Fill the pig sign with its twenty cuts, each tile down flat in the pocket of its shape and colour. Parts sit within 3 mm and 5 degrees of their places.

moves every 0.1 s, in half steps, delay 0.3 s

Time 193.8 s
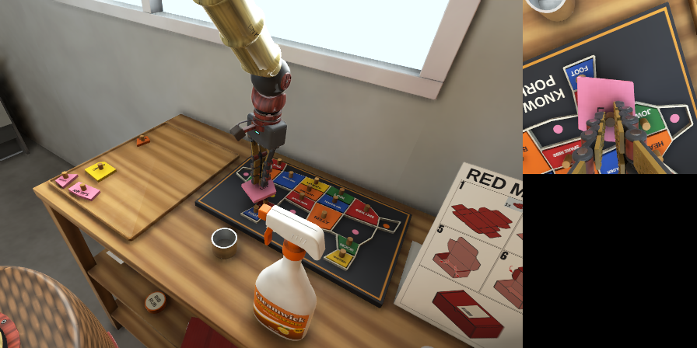C539 R507626397499600500444499583010e459486335

R622496445499568498500
R619498444499566498500
R617496447499564498500
R603502451501556497500
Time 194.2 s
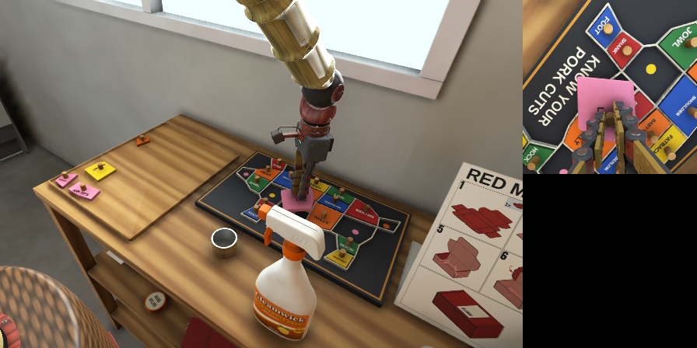C539 R532626387499600500490500599010e472491330

R587508459501544497500
R559520470501528497500
R534526484499514498500
R513526494499506498500
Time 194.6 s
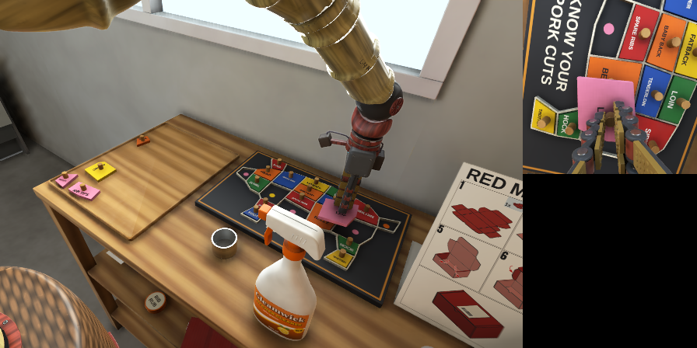C539 R556627376499600500535500594010e485499325

R500518500
R496508500
R496500500
hold
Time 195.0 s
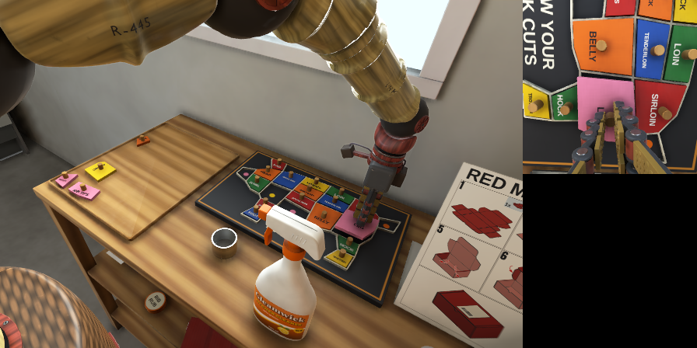C539 R566632372499600500548500588010e491506323

hold
hold
hold
R496496500
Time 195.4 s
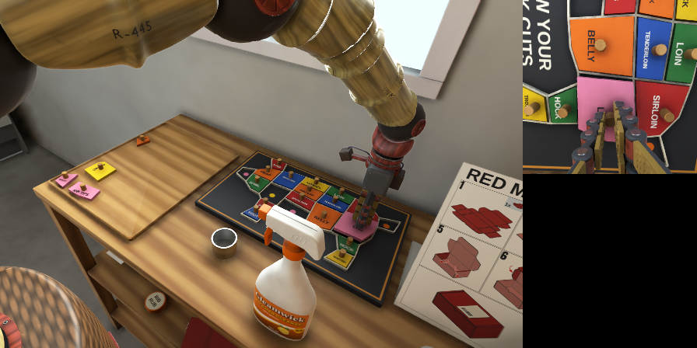C539 R566634372500600500548500588010e491507324

hold
R496496500
hold
hold
hold
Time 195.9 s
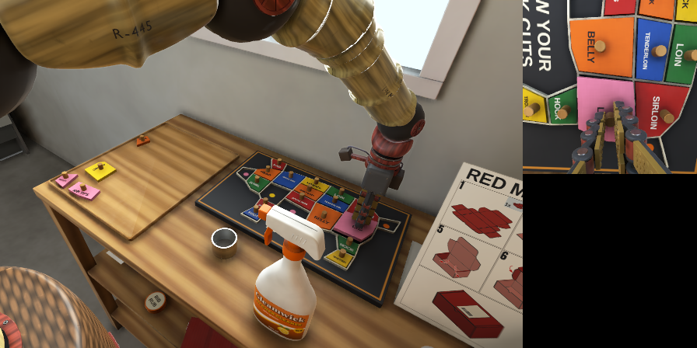C539 R565634372500600500548500588010e491507324

R497500499
R497504499500504500500
R497506499
R497508499
R497508499500502500500
R496508497
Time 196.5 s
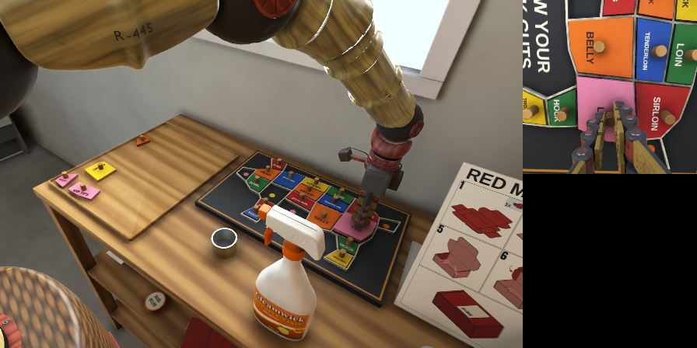C539 R565635372500600500549500587010e491507324

R499508498502500499500
hold
hold
R497502499500500500524
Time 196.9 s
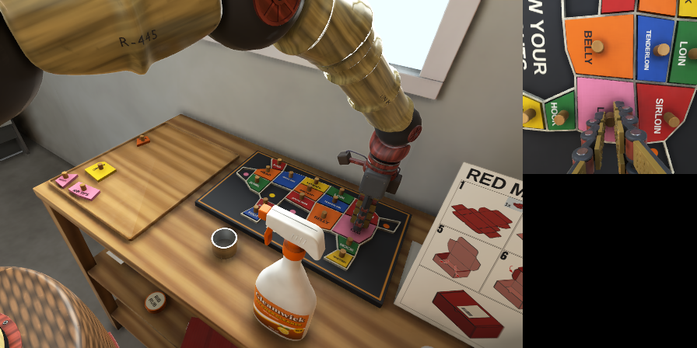C539 R565637372500600500550500587010e492509324

R497500499
hold
hold
R499498498
R499492498
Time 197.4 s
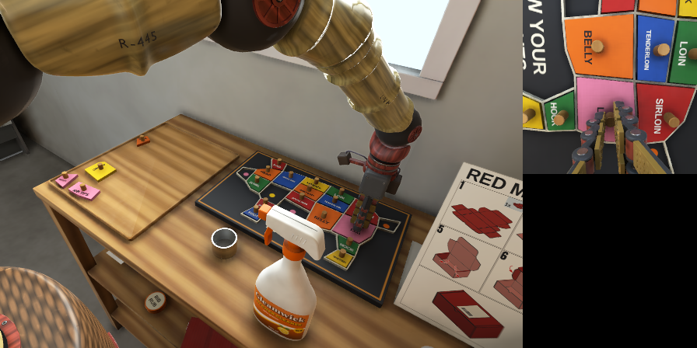C539 R565637372500600500550500587010e492509324

R496484497
R495476498
R491468500
R481466502
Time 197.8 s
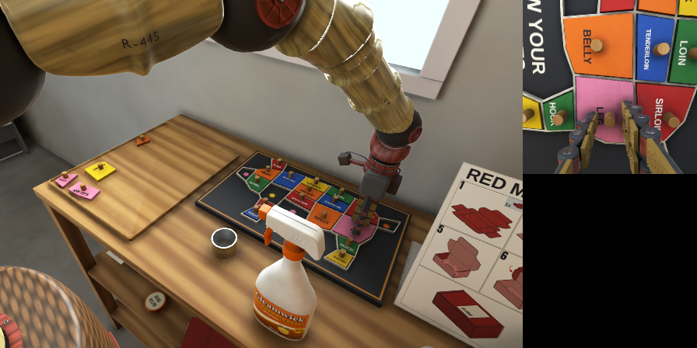C539 R565637372500600500550500587034e492509324

R456472505500496500500
R432478510500492500500
R401488516500488500500
R383492520500484500500
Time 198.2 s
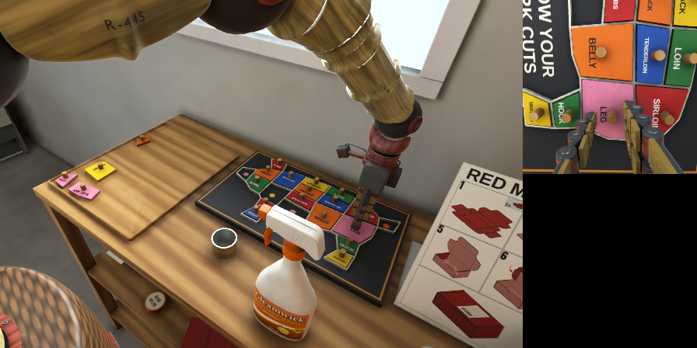C539 R563632373500600500550500587034e490505324

R371496521500480500500
R369496522500480500500
R369498522499480503500
R370498519499480503500
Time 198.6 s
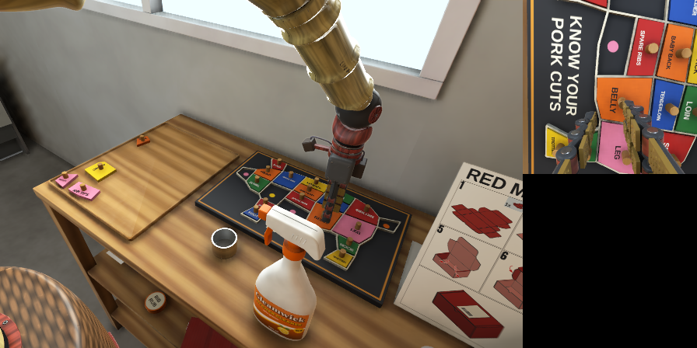C539 R542630376500600500541500591034e479494325

R372498519501480502500
R370496519501480502500
R370496519499480503500
R371496521499480503500
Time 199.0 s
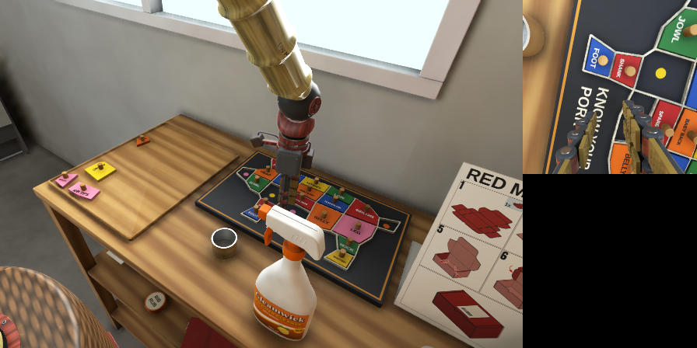C539 R515630380501600500527500596034e465485327

R370498519501480502500
R370498519501478502500
R370496519501478502500
R372496520501480502500
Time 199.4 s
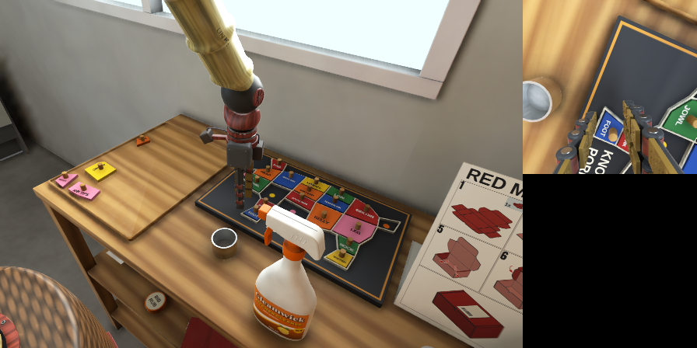C539 R487630385501600500513500599034e451479330

R371496521501480502500
R371496521500480504500
R370498519500480504500
R371498521501480502500
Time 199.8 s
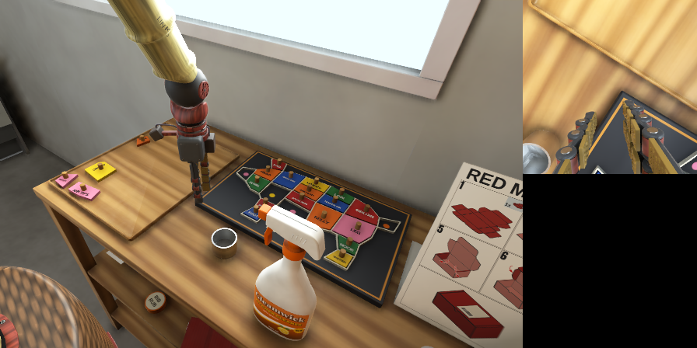C539 R461630389502600500498500600034e437476332

R368496520501480502500
R368496520501480502500
R370498519499480503500
R371500521500480504500
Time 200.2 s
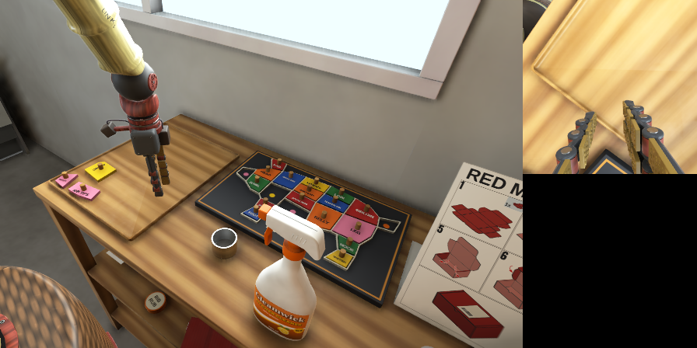C539 R434630393501600500483500599034e423474334

R369504522502480504500
R371510521501480502500
R385514519501484502500
R405516514499488503500
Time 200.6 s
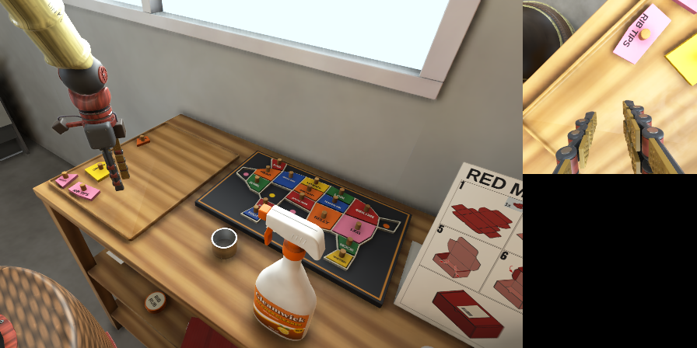C539 R406630397501600500469501595034e409475337

R434510511502492504500
R460506508502494504500
R482500504
hold
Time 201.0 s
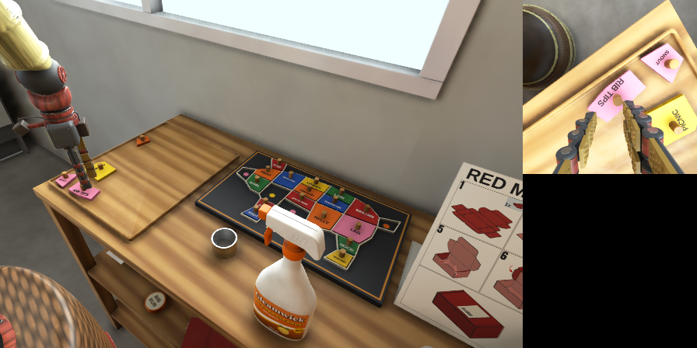C539 R384634400501600499459501591034e397478340

hold
hold
hold
R501498497
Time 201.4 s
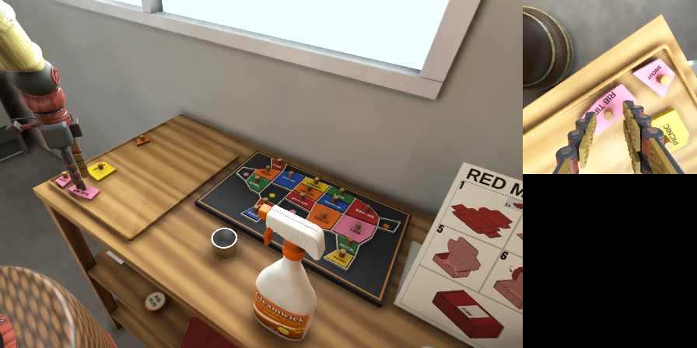C539 R381635401500600500457500590034e394480341

hold
hold
R500496496
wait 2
R502518495500500500466
R504534494
R504530494
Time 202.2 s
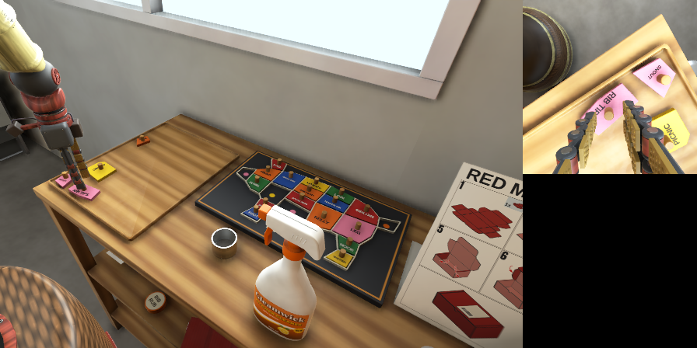C539 R381635401500600500457500590034e394480341

hold
hold
hold
hold
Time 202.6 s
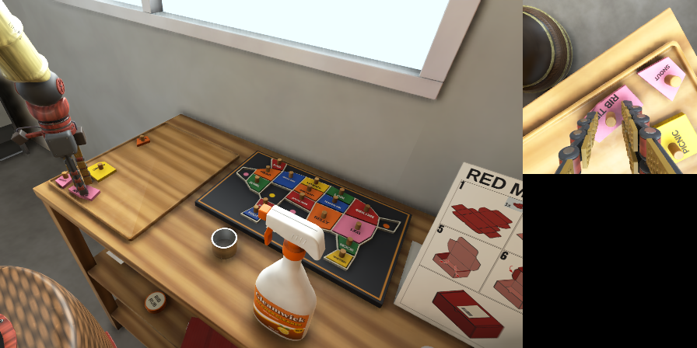C539 R381640401500600500457500590027e394483344

hold
R499484498
R501468497
R509450496
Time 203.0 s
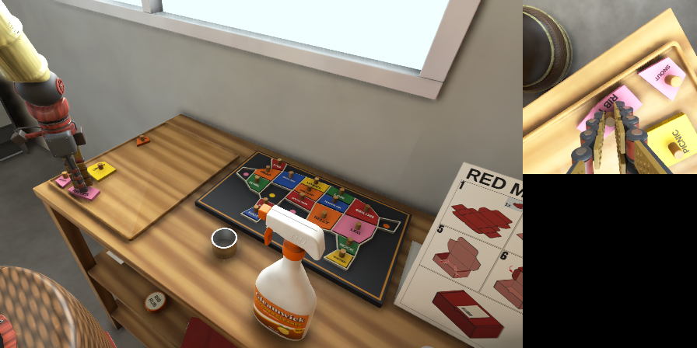C539 R381640401500600500457500590011e394483344

R525442493
R551446491500502500500
R578458492500504500500
R605476488499506498500
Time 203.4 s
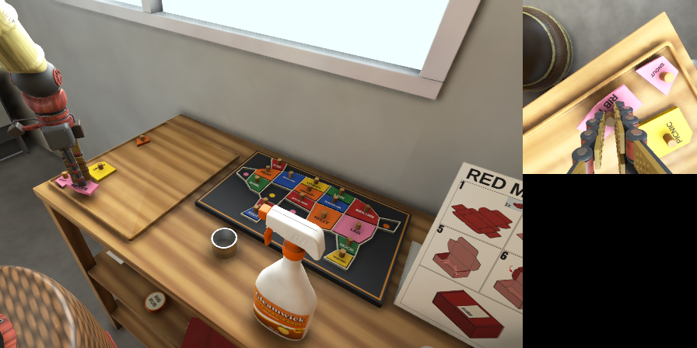C539 R383633401500600500457499590010e395480341

R620488488499506498500
R627496484499506498500
R630498485499506498500
R629498483499506498500
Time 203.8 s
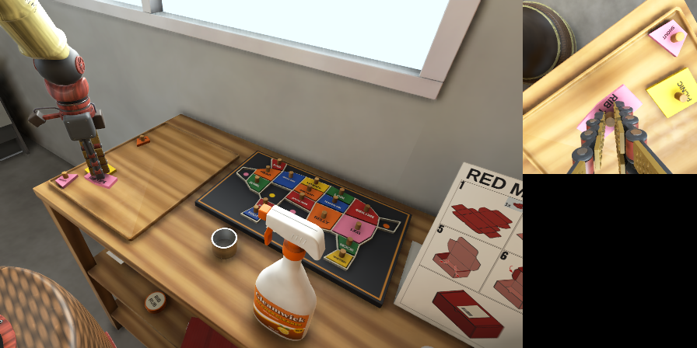C539 R400626399499600500460499592010e403474336

R627496484500506496500
R628496486500506496500
R630496485501506497500
R630498485499506498500
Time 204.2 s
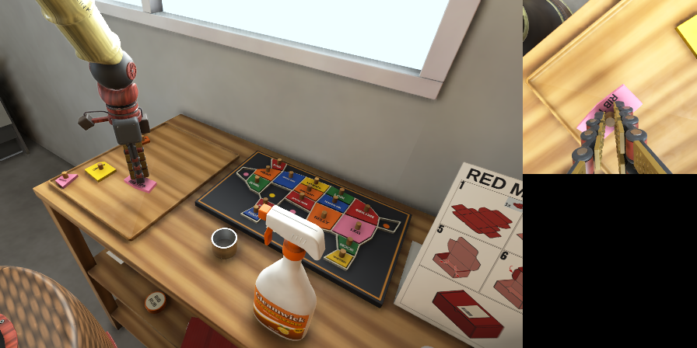C539 R427626397498600500464500593010e417473334

R630498485499506498500
R630498485500506496500
R629498483500506496500
R630496485501506497500
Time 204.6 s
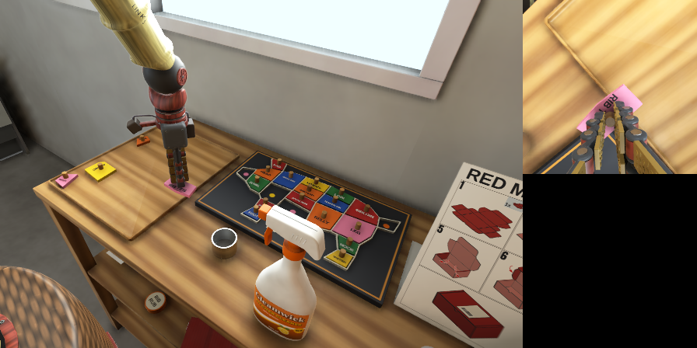C539 R454626394499600500468500595010e430474333

R628496486499506498500
R630498485499508498500
R630498485
R628498486501506497500
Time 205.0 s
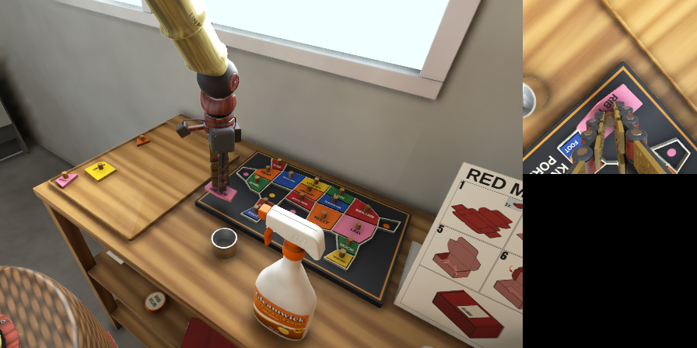C539 R481626392499600500472499596010e444477332

R625498483501506497500
R613502486499506498500
R594508489499504498500
R565520492
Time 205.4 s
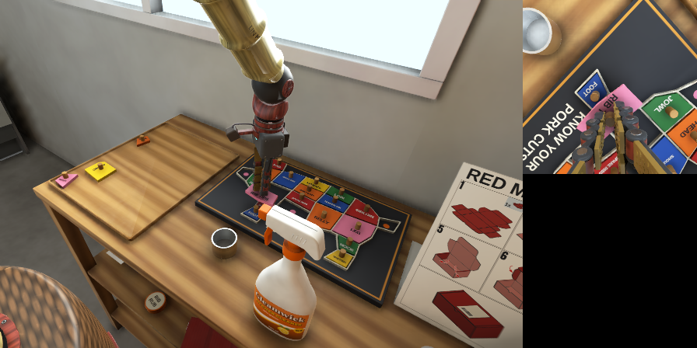C539 R507626390499600500477500597010e458483331

R537528494501502497500
R514526496
R504518498
R499508498
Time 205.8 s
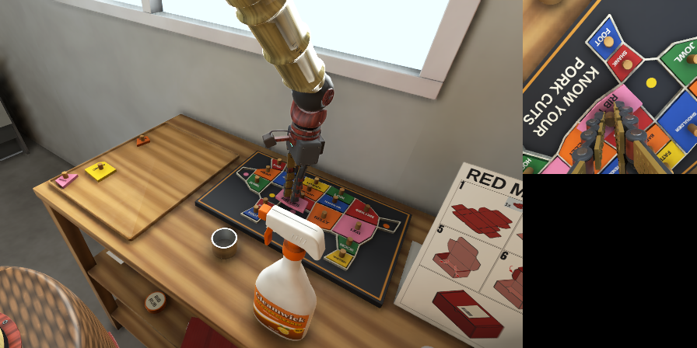C539 R525630388499600500479500598010e469490331

R499502498
hold
hold
R498500496
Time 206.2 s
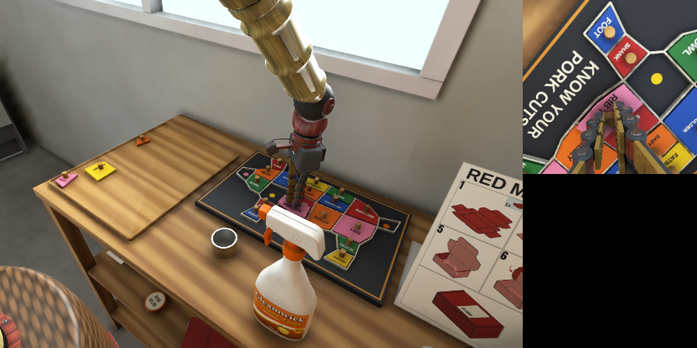C539 R526634388500600500480500598010e471493332

R498504496500504500500
R498508496
R499508498
R499508498
R501508497
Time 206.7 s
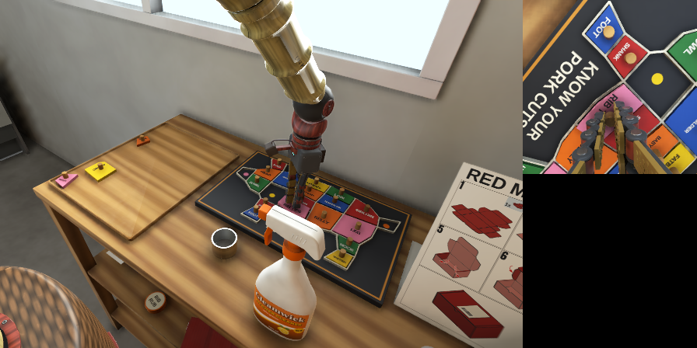C539 R526635388500600500481500598010e471494333

R500508496
hold
hold
R499500498500502500524
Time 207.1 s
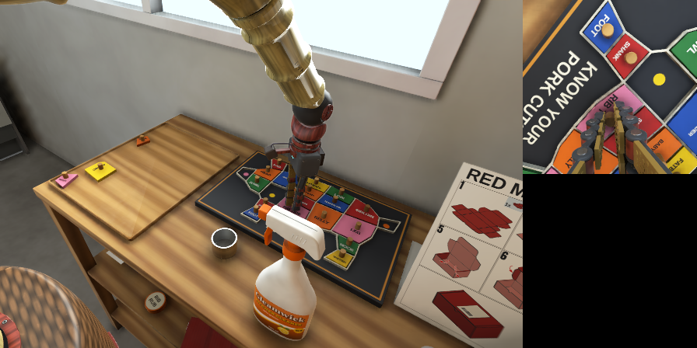C539 R526637388500600500482500598010e472496333

hold
hold
hold
hold
